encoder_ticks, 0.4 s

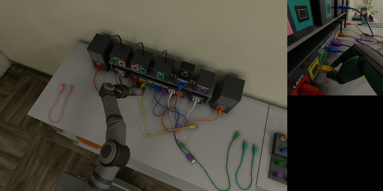R joints -163 -70 -121 68 65 -80 -17, 690 12 33, 69 -4 -72, -5 -100 1, 2, tips 12 29 104, 13 48 106, 6 38 53. Torso joints 495. Base. Camera 237 -194 1000, 39 17 -91, 37 -93 -1
192,1248,675,2816,2786,1136,1855,2,12,29,104,13,48,106,6,38,53,495,0,0,2048

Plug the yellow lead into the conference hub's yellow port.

175,1235,680,2787,2786,1124,1855,0,19,55,92,19,21,91,6,38,53,495,0,0,2048
